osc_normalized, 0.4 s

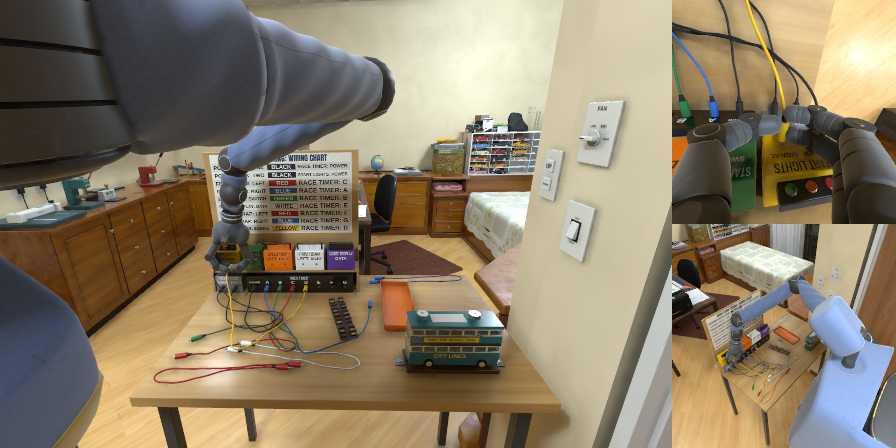R 804 -110 108, 9 20 -98, 4 98 20, 2, tips 0 -14 159, 15 9 161, -15 13 161. Base. Camera -121 -425 556, 95 -4 -31, -5 -100 -2

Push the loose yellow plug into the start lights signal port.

[0.061, -0.011, 0.013, 0.000, 0.000, 0.000, 1.00, 0.000, 0.000, 0.000, 0.000, 0.000, 0.000, 0.000, 0.000, 0.000, 0.000, 0.000, 0.000]
